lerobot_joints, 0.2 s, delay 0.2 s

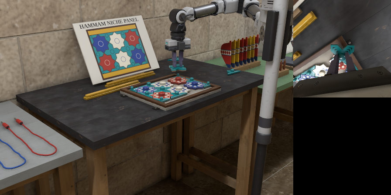R joints 30 104 -91 118 -78 83 -83, 613 209 82, 0 0 -100, -17 -99 0, 21. Torso joints 619. Base. Camera -694 1164 504, 81 -48 -34, -52 -85 -2
{"j1.pos": 30.4, "j2.pos": 103.7, "j3.pos": -90.9, "j4.pos": 118.4, "j5.pos": -78.4, "j6.pos": 82.8, "j7.pos": -83.2, "grip.pos": 19, "t1.pos": 618.7, "forward.pos": 0.0, "left.pos": 0.0, "turn_left.pos": 0.0}

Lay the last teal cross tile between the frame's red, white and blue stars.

{"j1.pos": 21.7, "j2.pos": 105.7, "j3.pos": -90.7, "j4.pos": 124.7, "j5.pos": -77.3, "j6.pos": 80.6, "j7.pos": -61.0, "grip.pos": 16, "t1.pos": 618.7, "forward.pos": -0.1, "left.pos": 0.2, "turn_left.pos": 0.0}
